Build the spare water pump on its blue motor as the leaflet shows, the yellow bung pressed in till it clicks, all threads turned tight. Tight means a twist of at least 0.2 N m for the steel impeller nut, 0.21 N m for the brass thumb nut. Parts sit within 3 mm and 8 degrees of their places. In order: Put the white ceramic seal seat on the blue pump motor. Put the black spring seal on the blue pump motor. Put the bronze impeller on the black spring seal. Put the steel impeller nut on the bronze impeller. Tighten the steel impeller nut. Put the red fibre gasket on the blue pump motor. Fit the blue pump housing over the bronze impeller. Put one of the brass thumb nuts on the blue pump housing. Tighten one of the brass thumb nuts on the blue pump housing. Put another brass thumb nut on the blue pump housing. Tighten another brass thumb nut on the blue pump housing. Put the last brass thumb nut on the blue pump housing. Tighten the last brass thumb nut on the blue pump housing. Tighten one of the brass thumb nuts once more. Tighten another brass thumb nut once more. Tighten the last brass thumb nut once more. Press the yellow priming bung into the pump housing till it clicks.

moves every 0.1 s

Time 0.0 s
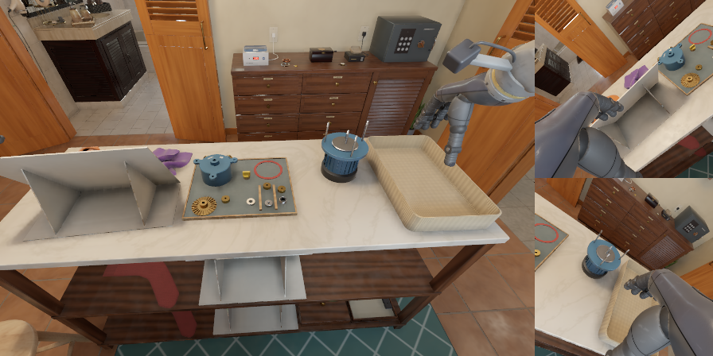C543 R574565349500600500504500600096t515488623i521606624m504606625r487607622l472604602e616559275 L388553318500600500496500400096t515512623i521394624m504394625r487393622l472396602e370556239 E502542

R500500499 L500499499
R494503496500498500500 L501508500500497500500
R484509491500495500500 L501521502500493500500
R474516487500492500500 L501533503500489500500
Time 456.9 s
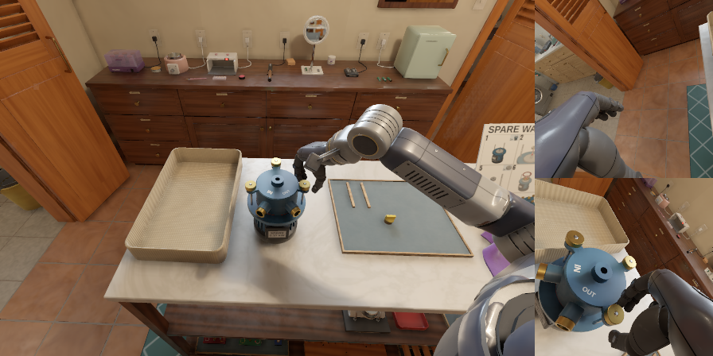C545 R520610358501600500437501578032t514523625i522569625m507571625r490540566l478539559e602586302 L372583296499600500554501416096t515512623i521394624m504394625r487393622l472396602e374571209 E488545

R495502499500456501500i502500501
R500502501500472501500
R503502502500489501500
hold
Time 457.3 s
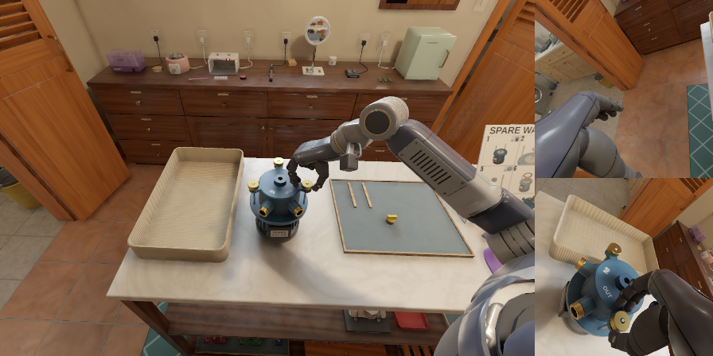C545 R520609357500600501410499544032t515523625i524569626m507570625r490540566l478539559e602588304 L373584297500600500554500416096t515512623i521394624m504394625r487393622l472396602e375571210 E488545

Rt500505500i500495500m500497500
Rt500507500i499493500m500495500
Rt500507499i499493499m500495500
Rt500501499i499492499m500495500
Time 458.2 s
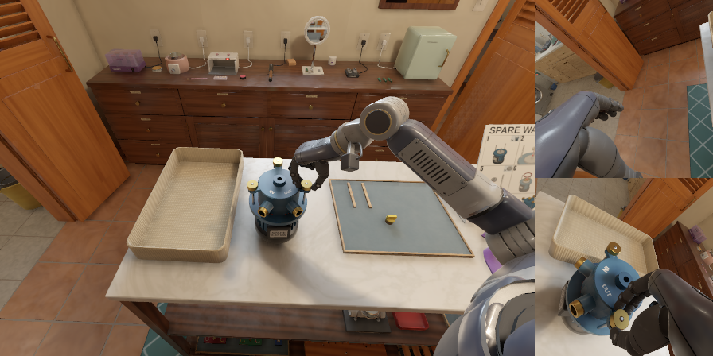C545 R520610357499600500410499545021t514527624i524562626m506563625r490540565l479539559e602588303 L373584296500600500554500416096t515512623i521394624m504394625r487393622l472396602e375571210 E488545

Rt503525492i498486496m499490496r500500497l501500497
Rr500500497
Rt504525491i497485495m500489495r500500497l500500498
R501503502499502499500t504524492i498486495m500490496r500500497l500500498
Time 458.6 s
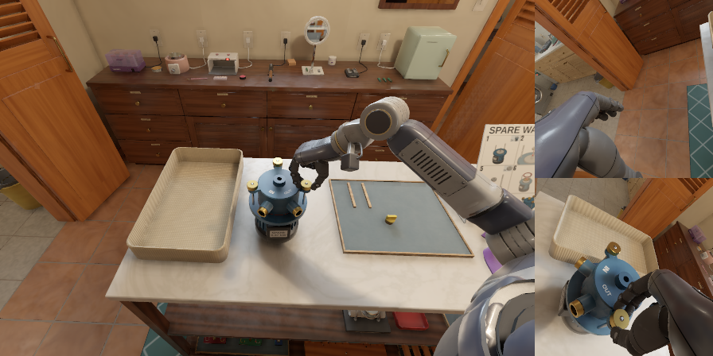C545 R520610357499600500411499545019t514528624i524562626m506562625r490540561l479539556e602588303 L373584296500600500554500416096t515512623i521394624m504394625r487393622l472396602e375571210 E488545

R501503502499516499500r500500497l500501498e503491501
R501503502500532499500t504527490i498485494m499489495l500501498
R502503502500540500500t506531488i497484494m499487494r500501498l500501498
R502502502500540500500t510533486i496484493m499484492l500501498e498485510
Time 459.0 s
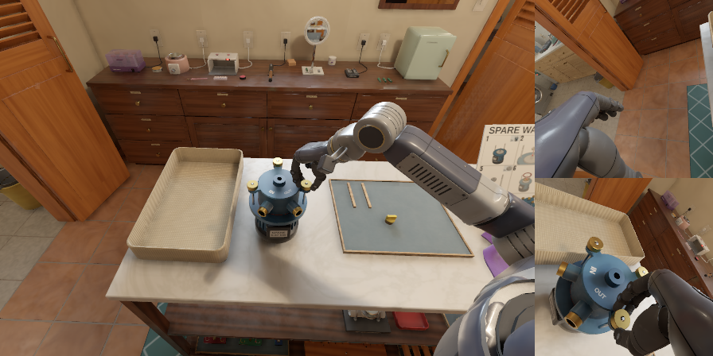C545 R520610357500600500434500575018t508529624i525560625m506564625r491540558l479540553e603586303 L373584297500600500554501416096t515512623i521394624m504394625r487393622l472396602e375571210 E488545

R502502503500526500500t513533487i496485494r499501498
R503502504501510500500t513531487m499481491r499501499l500501499
Rt512532487
Rr500502499
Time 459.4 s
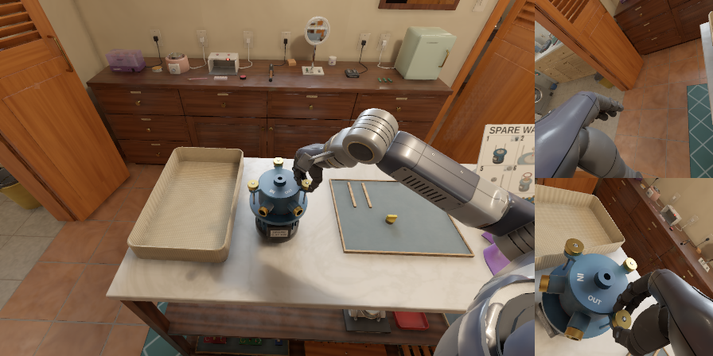C545 R520610357499600501453499588017t512530624i524559625m505564625r490541557l478541551e603585304 L373584297500600500554500416096t515512623i521394624m504394625r487393622l472396602e375571210 E488545

R503502504499502499500
R503502503499515499500
R503502503500527500500
R504502503500522500500
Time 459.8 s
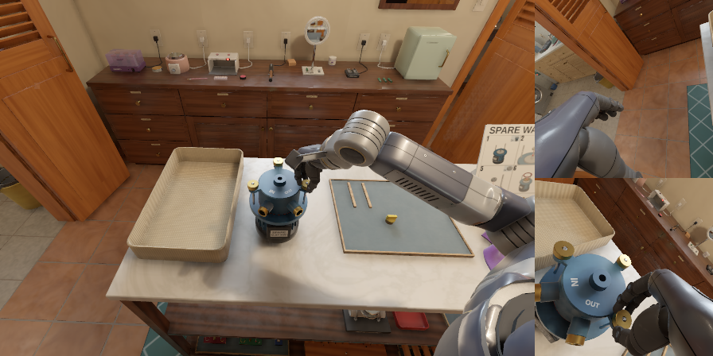C545 R520610357500600500472500596017t511530624i525558625m505564625r490543556l478542551e601584307 L373584297500600500554500416096t515512623i521394624m504394625r487393622l472396602e375571210 E488545

R504501503500510500500
hold
Rt512531486m501481491
R504502503500502499500e495489508
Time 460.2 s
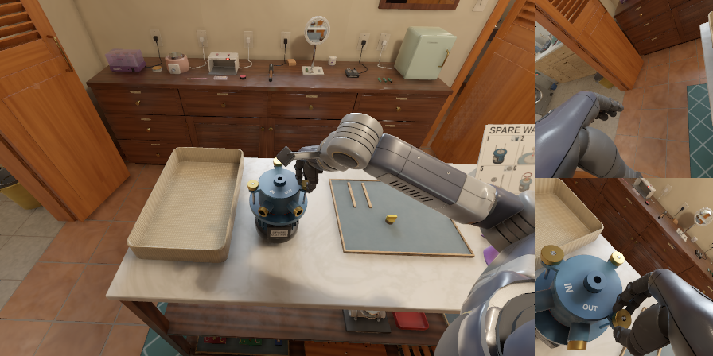C545 R520610357499600500480500598016t511530624i525558625m505564625r490543556l478542551e600583308 L373584297500600500554500416096t515512623i521394624m504394625r487393622l472396602e375571210 E488545

R503502503500513499500e490487515
R503502503500524500500
R503501503500519500500t513531487i495485494
R504501503499508499500
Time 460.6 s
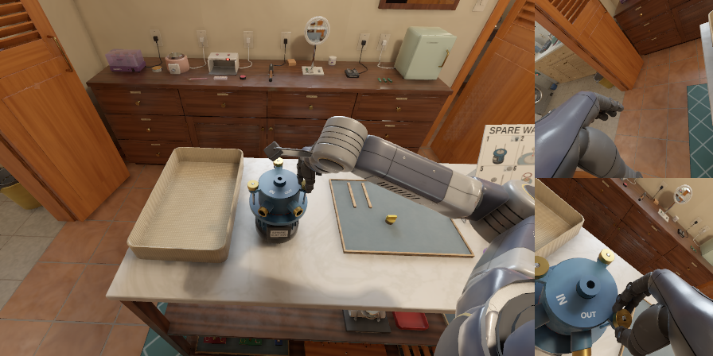C545 R520610357499600501502499600016t509531623i525558625m506565625r490543556l478542551e596581313 L373584297500600500554500416096t515512623i521394624m504394625r487393622l472396602e375571210 E488545

Rt516531487m499479490
hold
R504502503500503500500
R504502503500512500500t516532486
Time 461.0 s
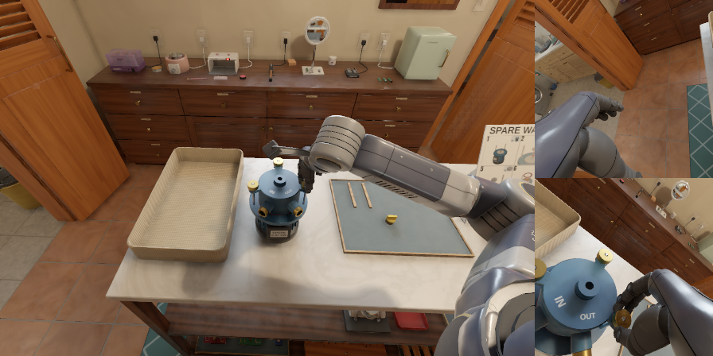C545 R520610357499600501504499600017t510530623i525558625m507565625r490543556l478542551e596581313 L373584297500600500554500416096t515512623i521394624m504394625r487393622l472396602e375571210 E488545

R504502502499521499500
R504502503499517499500
Rt518532486
hold
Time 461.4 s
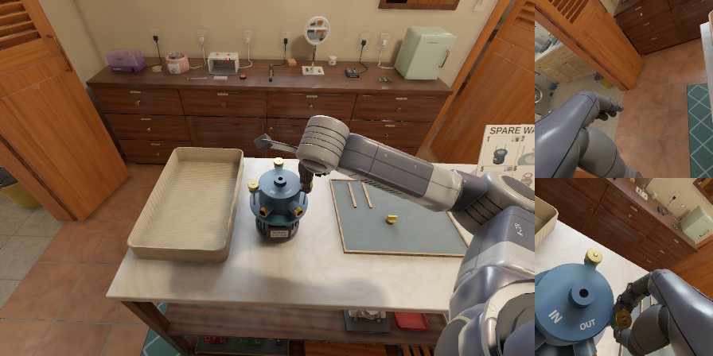C545 R520610357500600501524500597017t511530624i524558625m507565625r490543556l478542551e591581317 L373584297500600500554500416096t515512623i521394624m504394625r487393622l472396602e375571210 E488545

hold
R502502501500500500500
hold
hold
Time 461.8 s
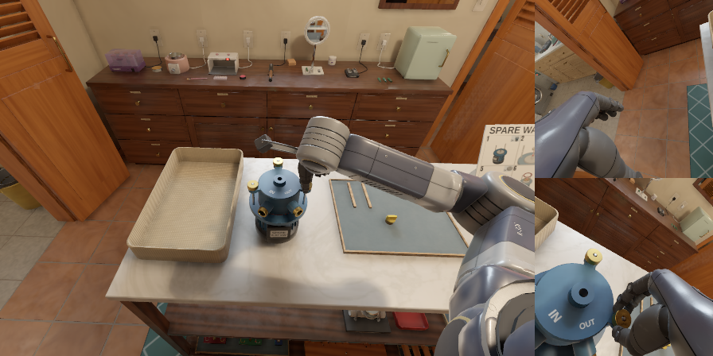C545 R520610357499600501523499597017t512530624i525559625m507565625r490543556l478542551e591581317 L373584296500600500554500416096t515512623i521394624m504394625r487393622l472396602e375571210 E488545

Rt516533485i496484493
R501502501500500500500
hold
hold
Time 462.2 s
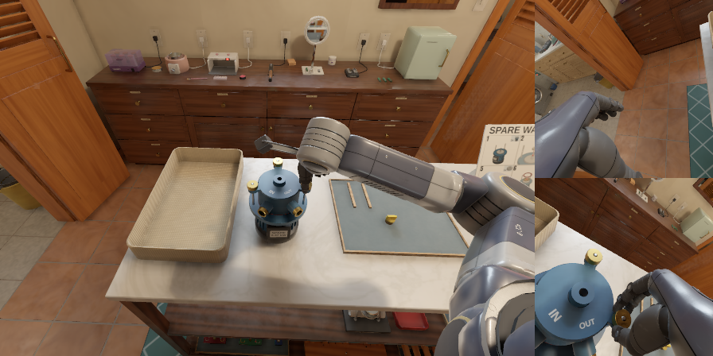C545 R520610357499600502522499597017t513530624i525559625m507565625r490543556l478542551e591581317 L373584296500600500554500416096t515512623i521394624m504394625r487393622l472396602e375571210 E488545

hold
hold
R502502502t509517495i497492497m499489496
R503502502499503500500t500499500i500499500m500499500
R504502502t500499500i500501500m500501500
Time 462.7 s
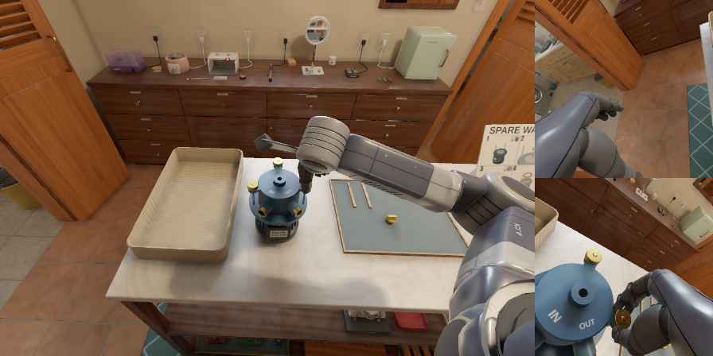C545 R520610357499600501524499597020t512528624i525560625m506566626r490543556l478542551e591581317 L373584296500600500554500416096t515512623i521394624m504394625r487393622l472396602e375571210 E488545

R504502502499502499500t501498500i500503500m501502500
Rt501497500i500504500m500503500
Rt501494500i500509500m500506500r500499502l500499501
Rt502496500i499508499m500504499r500497503l500499504
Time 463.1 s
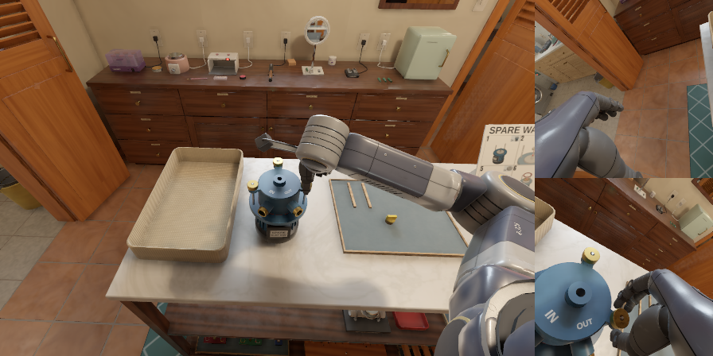C545 R521610357500600500525500597031t513524624i525567625m506571626r490542557l478541552e590581317 L373584297500600500554501416096t515512623i521394624m504394625r487393622l472396602e375571210 E488545

Ri498506499m500500499r500498506l500499503
Rt501500500i499502500r500499504l501499505
Ri499500500m500499500
Rt500501500r500500502l501499504
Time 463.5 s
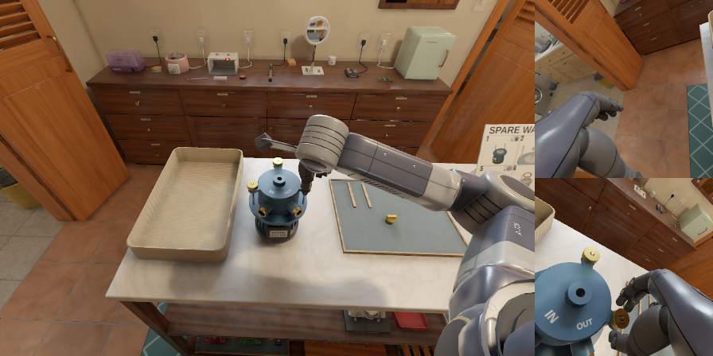C545 R521610357500600500525500597033t515523624i524571625m506570625r490540562l479539558e590581317 L373584297500600500554500416096t515512623i521394624m504394625r487393622l472396602e375571210 E488545

Ri500499500r500500502l500500502
Rr500500502
Rr500500502l500500501
Rr500500502
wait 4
R501503501
hold
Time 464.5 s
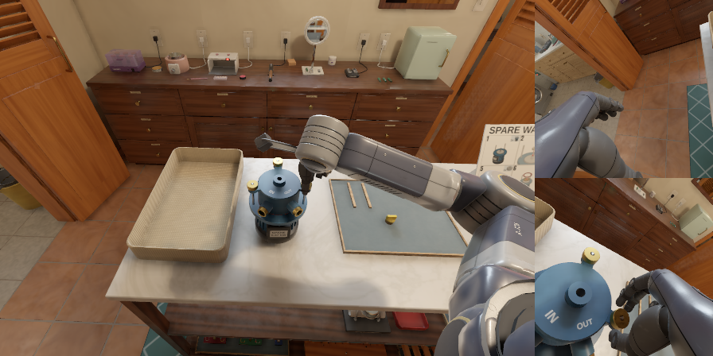C545 R521610357500600500525500597032t515523624i524570625m506570625r490540566l479539560e590581317 L373584297500600500554500416096t515512623i521394624m504394625r487393622l472396602e375571210 E488545

hold
hold
R501502502499481500500
R501502502499462500500e524499481
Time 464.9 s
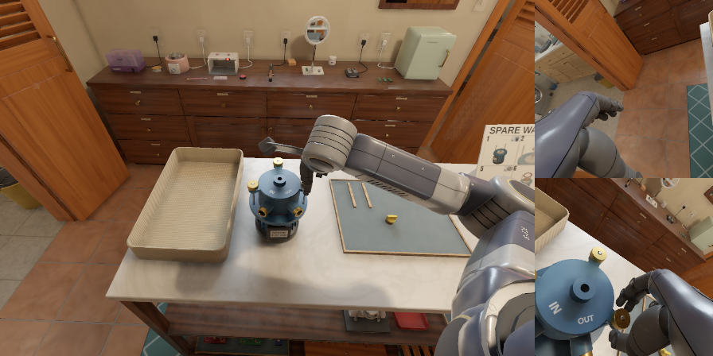C545 R521610357500600499506501600032t515523624i524570625m507570625r490540566l479539560e593582315 L373584296500600500554500416096t515512623i521394624m504394625r487393622l472396602e375571210 E488545

R502501501500456501500
R501501501500455501500
R498501501500454501500i501498500e513501484
R495501499500453501500
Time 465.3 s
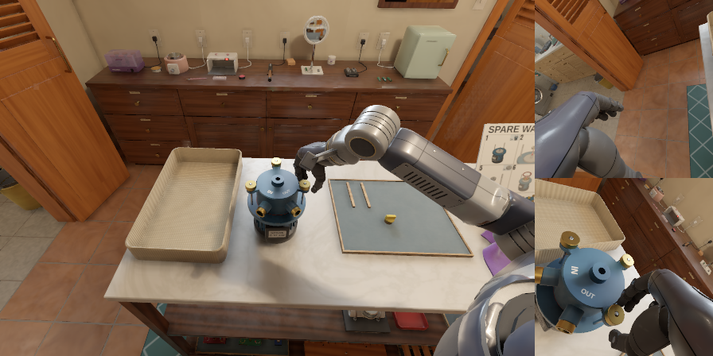C545 R521610358501600500443500582032t515524624i522570625m507570625r490540566l479539560e602584303 L372583296499600500554501416096t515512623i521394624m504394625r487393622l472396602e374571209 E488545

R493502497499453501500i502498500
R498502500500458501500
R500502502500474501500i501500500
R503502503500490501500
